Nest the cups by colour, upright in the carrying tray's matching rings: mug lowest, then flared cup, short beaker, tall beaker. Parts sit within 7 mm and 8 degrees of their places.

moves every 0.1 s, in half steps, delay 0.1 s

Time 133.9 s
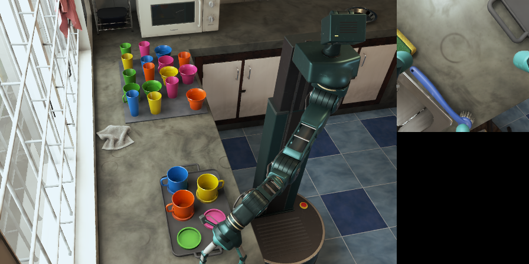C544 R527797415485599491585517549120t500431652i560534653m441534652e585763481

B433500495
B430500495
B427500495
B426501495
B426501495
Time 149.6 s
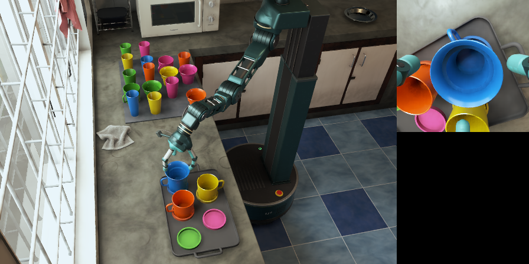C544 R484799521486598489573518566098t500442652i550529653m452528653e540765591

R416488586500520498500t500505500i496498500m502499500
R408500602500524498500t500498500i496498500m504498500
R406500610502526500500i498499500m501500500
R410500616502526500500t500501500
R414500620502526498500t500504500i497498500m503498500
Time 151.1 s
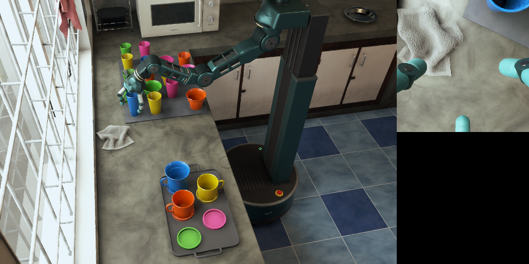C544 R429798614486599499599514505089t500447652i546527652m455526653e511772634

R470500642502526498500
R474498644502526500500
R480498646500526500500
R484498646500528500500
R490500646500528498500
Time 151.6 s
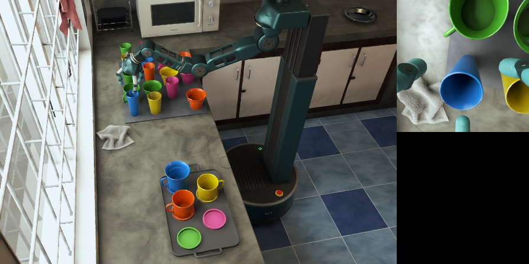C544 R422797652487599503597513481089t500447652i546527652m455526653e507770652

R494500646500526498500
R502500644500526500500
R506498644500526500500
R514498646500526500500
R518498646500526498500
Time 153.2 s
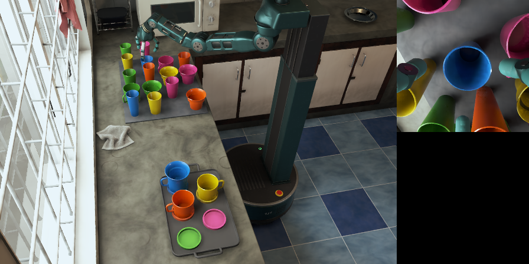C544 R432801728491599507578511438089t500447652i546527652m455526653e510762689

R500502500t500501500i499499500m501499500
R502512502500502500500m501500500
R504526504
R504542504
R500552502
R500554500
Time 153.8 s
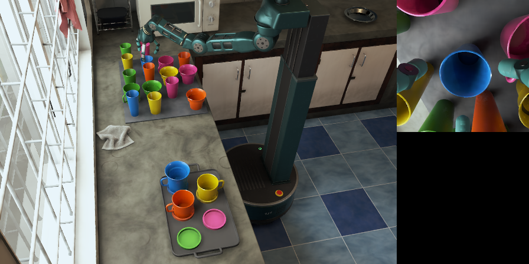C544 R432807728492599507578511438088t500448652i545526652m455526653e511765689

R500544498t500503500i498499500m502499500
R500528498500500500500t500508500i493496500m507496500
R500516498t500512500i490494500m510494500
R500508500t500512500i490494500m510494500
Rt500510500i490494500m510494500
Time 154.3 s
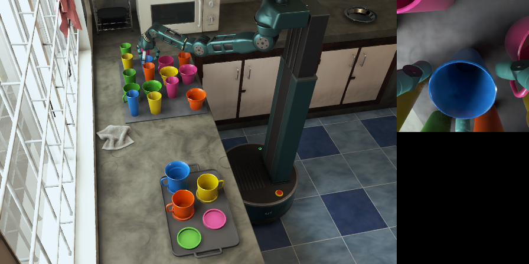C544 R432816728492599507578511438071t500457653i538522652m462522653e511767688

Rt500503499i496498499m504498499
Rt500506498i492495498m508495498
Rt500509497i488493496m512493496
hold
Rt500508498
Rm511494497
R502498500
hold
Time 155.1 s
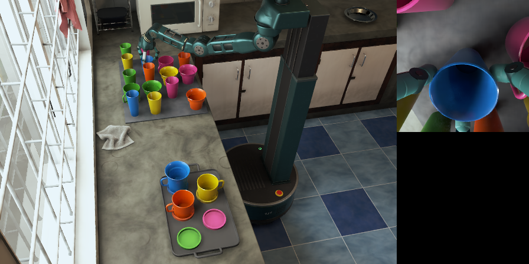C544 R432816728492599507578511438065t500460652i536521652m465520652e512768688

hold
hold
R500488500
R500476500
R500454500
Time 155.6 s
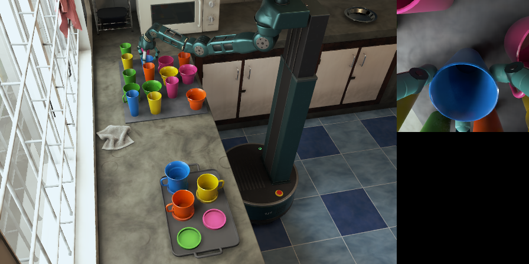C544 R432815728492599507578511438065t500460652i536521652m465520652e512768688

R500434500
R500406498
R498388494
R490382480498496498500
R482388460498492498500
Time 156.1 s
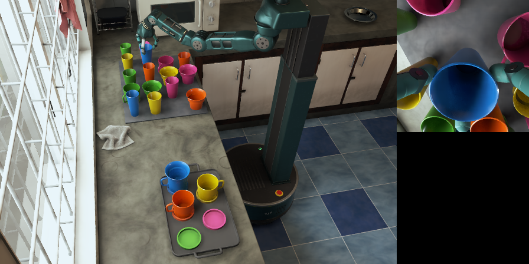C544 R432790727492599506578510438065t500460652i536521652m465520652e508757689

R470414428500486500500
R462446398500480500500
R456476378500476500500
R458492368500476500500
R464500364500476500500
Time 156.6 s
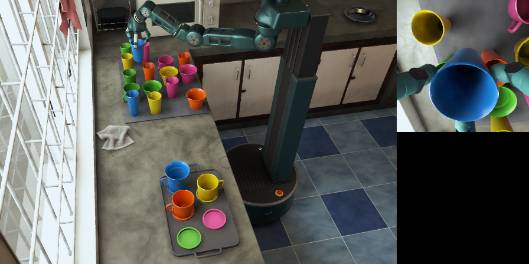C544 R422777701491599505588510453065t500460652i536521652m465520652e502747677

R468498362500476500500
R474498360500474500500
R480498358498474500500
R488502360498474500500
R494500360498476500500
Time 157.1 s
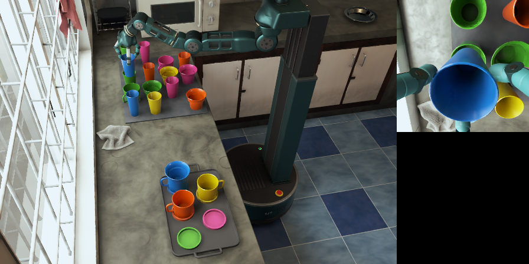C544 R416777665490600503596510474065t500460652i536521652m465520652e500746658

R500500358500476500500
R506498358500474500500
R512498360500474500500
R518498360498476500500
R524500360498476500500
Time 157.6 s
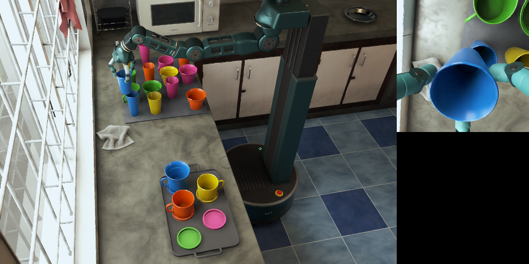C544 R418777628490600501599510495065t500460652i536521652m465520652e502745640

R530500362498474500500
R536498364500474500500
R542498366500474500500
R548498368500476500500
R554500368498476500500
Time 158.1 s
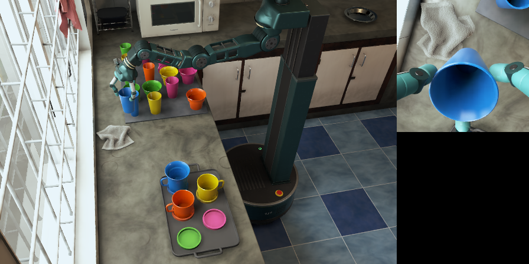C544 R427777597490600498598510516065t500460652i536521652m465520652e506744626

R558500372498476500500
R564500374500474500500
R570500378500474500500
R574500380500476500500
R580506384500476498500
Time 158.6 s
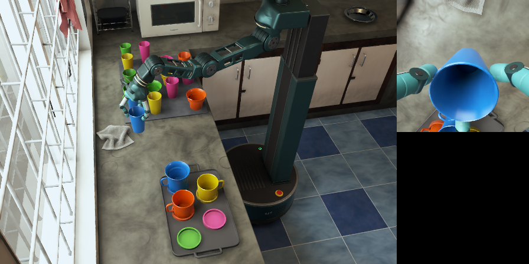C544 R445777561491600496592510539065t500460652i536521652m465520652e517743607

R584508386498476498500
R590510392498474500500
R594512396500474500500
R598514400500476500500
R598512406500476500500
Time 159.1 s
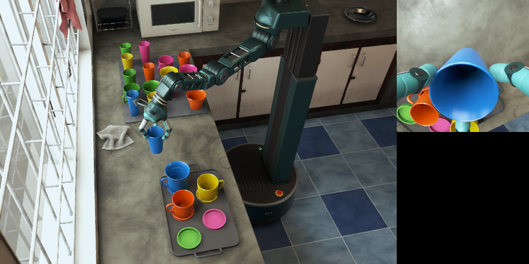C544 R466780536493600495582509557065t500460652i536521652m465520652e526744596

R590512420498480500500
R576510436498482498500
R554508458500488498500
R532502476500492500500
R514500490
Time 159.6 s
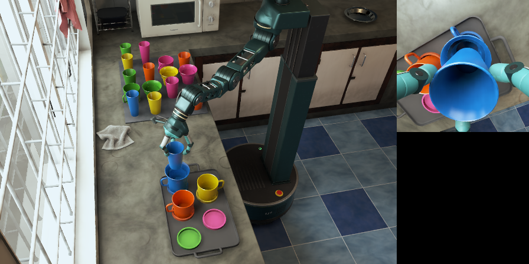C544 R486782518493600493572509569065t500460652i536521652m465520652e538744587

hold
Ri490493497
Ri490493497
Ri490493497
Ri489493497
Ri489492497
Ri489492497
R498500500i490492497
Ri490492497
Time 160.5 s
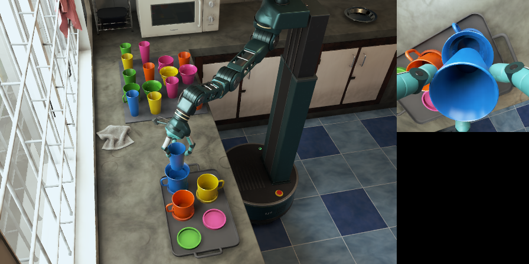C544 R486782518494600493572509569065t500460652i536521652m465520652e538745587

Ri490492497
Ri490492497
R500506500i490492497
R500520500i490492497
R500542502502500500500i490492497
R500564502i490492497
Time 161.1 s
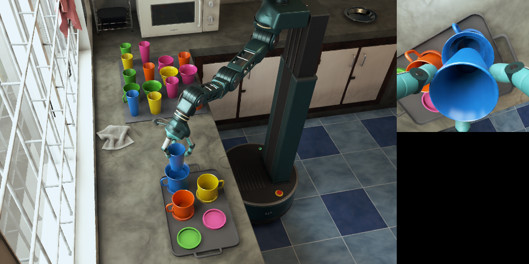C544 R486785518494600493572509569065t500460652i536521652m465520652e538746587

R500578500i490492497
R500578500i490492497
R500566500i490492497
R500554502i490492497
R500538500i490492497
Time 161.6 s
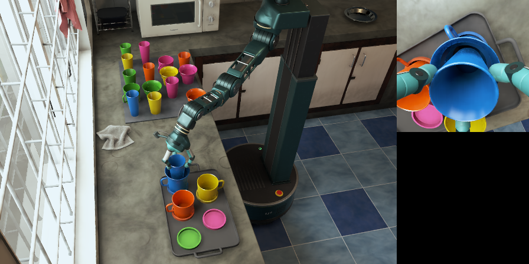C544 R486803518494600494572509569065t500460652i536521652m465520652e539755588

R500526500i490492497
R500512500i490492497
R500504500i490492497
Ri490492497
Ri490492497
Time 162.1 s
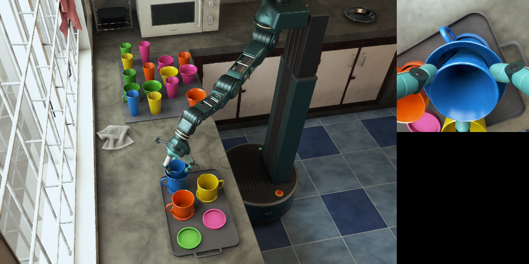C544 R486808518493600494572509569065t500460652i536521652m465520652e539756588

Ri490492497
Ri490492497 E491500
Ri490492497 E468500
Ri490492497 E439500
Ri490492497 E418500
Ri490492497 E418500
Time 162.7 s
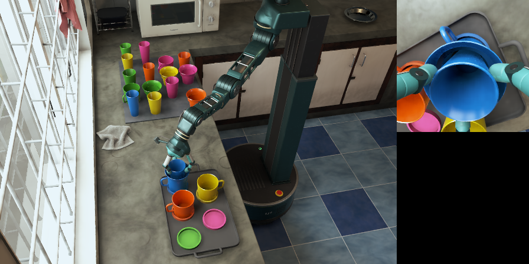C544 R486808518494600494572509569065t500460652i536521652m465520652e539756589

Ri490492497 E440500
Ri490492497
Ri490492497
Ri490492497
Ri490492497
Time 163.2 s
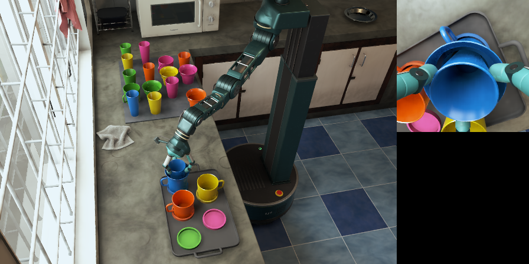C544 R486808518494600494572509569065t500460652i536521652m465520652e539756589

Ri490492497
Ri490492497
Rt500507499i491493498m509494498
Rt500503499i496497499m504498499
R500498500t500499500i501500500m499500500
R500496500t500499500
Rt500498500i501501500m499501500
R500488500t500498500i502501500m498501500
R500480500t500495500i504502500m496502500
R500462500t500494500i506503500m494503500
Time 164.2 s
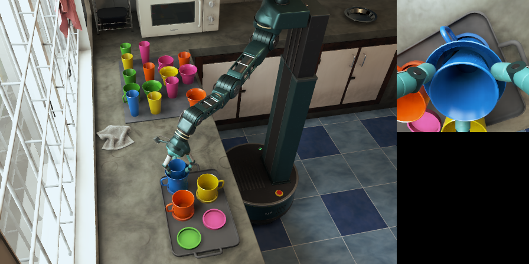C544 R486806518494600494572509569070t500457652i538522652m463522652e539755588

R499450503t500498500i502501500m498501500
R490456517500504500500t500495500i505503500m495503500
R479476537500510500500t500490500i508505500m492505500
R463494567500520500500t500487500i511506500m489506500
R448498593501528497500
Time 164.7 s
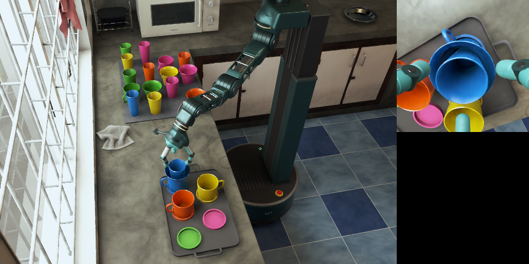C544 R483797523493600494575509566089t500447652i546527652m455526652e537760591

R444502615501532497500
R442500626502534499500
R449502632502536499500
R452500633501538497500
R457500635501540497500
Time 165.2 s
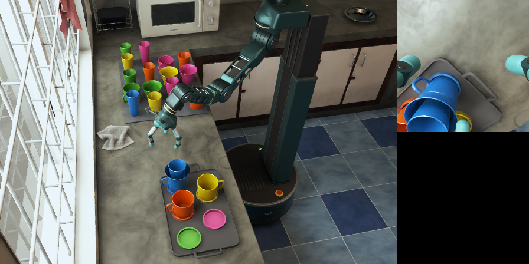C544 R470798553493600496591508541103t500440652i552530652m448530652e530775605

R462500637501540497500
R467500639504540498500
R472500640504542498500
R475500638501542497500
R478502639501544497500
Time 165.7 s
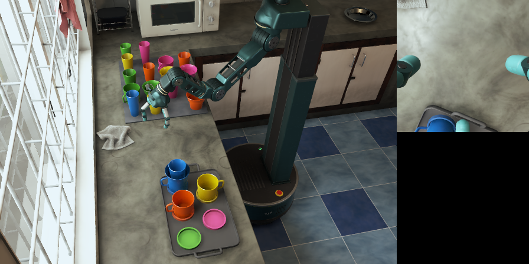C544 R461798589493600499600507506104t500440652i552530652m448530652e525783620

R481500642501544497500
R485500641501546497500
R488500642501548497500
R491500640501548497500
R492500642501548497500
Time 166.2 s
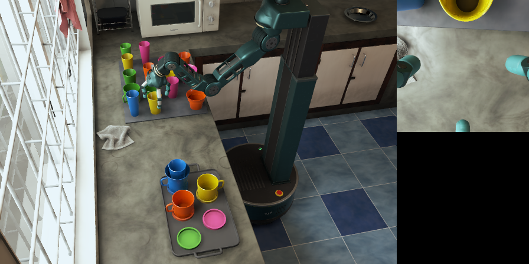C544 R457798625496600501594504465104t500440652i552530652m448530652e520787636

R492500642501550497500
R492500642501552497500
R494500641499552498500
R496500640500552500500
R497500642500554500500
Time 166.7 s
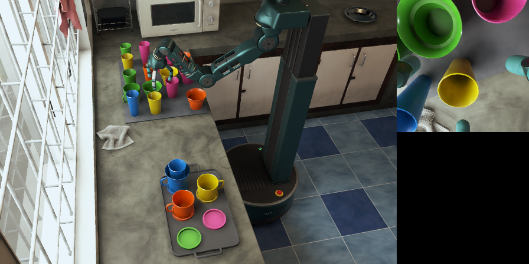C544 R455798662498600501569502428104t500440652i552530652m448530652e516786654

R497500642501554497500
R499500642499552498500
R500500641500552500500
R503500642500550500500
R509504640500550500500
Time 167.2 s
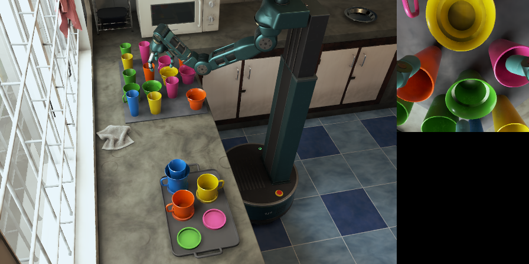C544 R455798699500600501528501404104t500440652i552530652m448530652e512778674

R511512636500548500500
R514532622500544500500
R515552602500536500500
R513556573500526500500
R509542546501516502500
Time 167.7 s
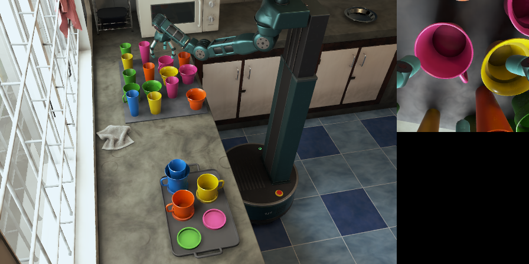C544 R458806730501600499490499400104t500440652i552530652m448530652e513771689

R505520522
R502508506
hold
hold
hold
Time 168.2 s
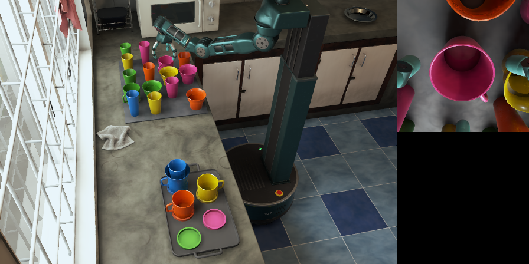C544 R459810734500600500485500401104t500440652i552530652m448530652e514771690

hold
hold
R502500499
hold
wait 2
R499514503499502498500
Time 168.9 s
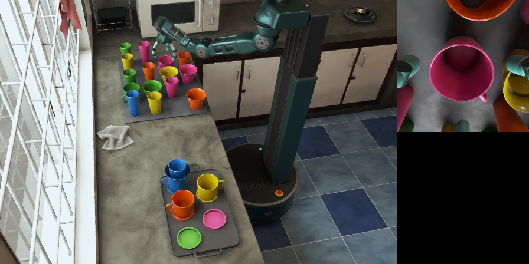C544 R459810734500600500486500401104t500440652i552530652m448530652e514772690

R499530503
R499542503
R498544501t500505500i497498500m503498500
R500536500t500510500i492495500m508496500
R500522500t500513500i489494500m511494500
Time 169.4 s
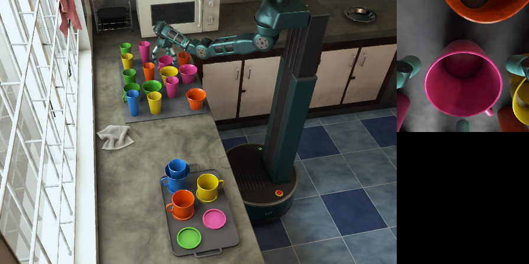C544 R459819735501600499485499401097t500444652i550529652m451528652e515773690

R500510500t500509500i489494500m511494500
Rt500504500i495497500m504497500
Rt500501500i498499500
Rt500505499i493496499m507496499
Rt500509499i488493499m512493498
Rt500510499i487493499m513492498
R500498500t500509499
R499490503502496499500
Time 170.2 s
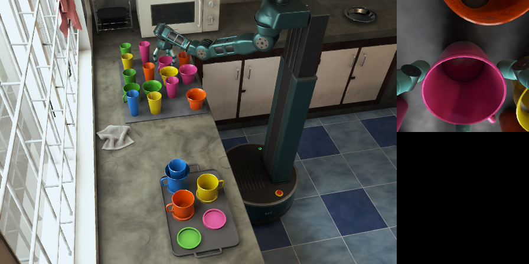C544 R459820735501600499485499401082t500451652i543525652m457525652e515773690

R499476507502492499500i488493498
R495452524500476500500
R493428540498456501500
R493402555499436503500
R493384561501422502500
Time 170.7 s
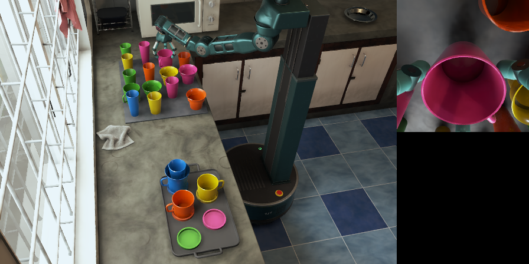C544 R458806742501600499514499401082t500451652i543525652m457525652e515769695

R496376554500424500500
R499382539500436500500
R501410523500458500500
R501442513500476500500
R500474504500488500500
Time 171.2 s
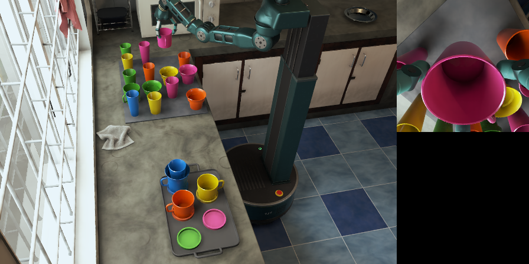C544 R457781751501600500558500419082t500451652i543525652m457525652e516754704

hold
R499500498
hold
hold
B500500503
B500500509
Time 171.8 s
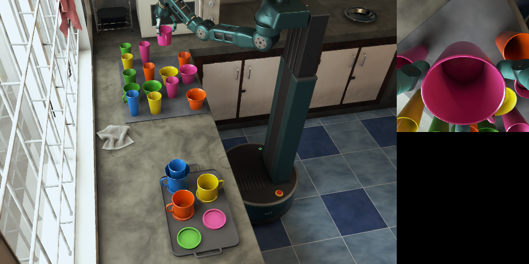C544 R457780751500600500560500420082t500451652i543525652m457525652e516754705

B500500517
B500500524
Rm512491498 B500500531
Rm512491498 B500500538
R499500498m512491498 B500500545
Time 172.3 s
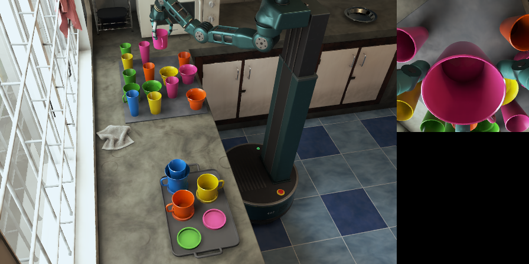C544 R449780737500600500567500426082t500451652i543525652m457525652e512754696

R499500496m512491498 B500500551
Rm512491498 B500500556
Rm512491498 B500500561
Rm512491498 B500500566
Rm512491498 B500500571
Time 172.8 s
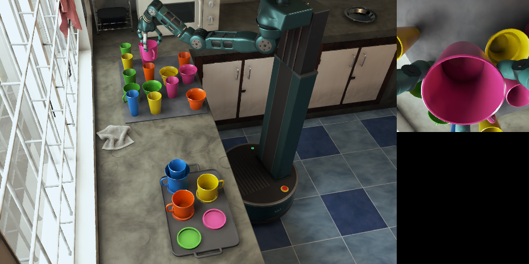C544 R438780708500600500579500439082t500451652i543525652m457525652e508754681

Rm512491498 B500500575
R500498498m512491498 B500500579
Rm512491498 B500500582
Rm512491498 B500500585
Rm512491498 B500500587
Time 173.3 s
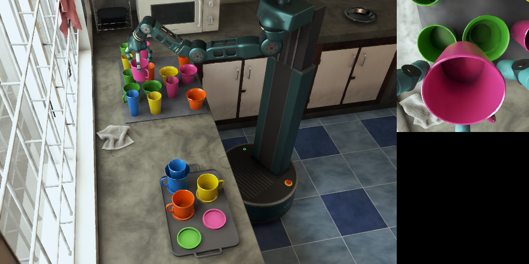C544 R432780660500600500593500463082t500451652i543525652m457525652e506754654

Rm512491498 B500500588
Rm512491498 B500500589
R503500499m512491498 B500500590
Rm512491499 B500500590
Rm512491499 B500500589
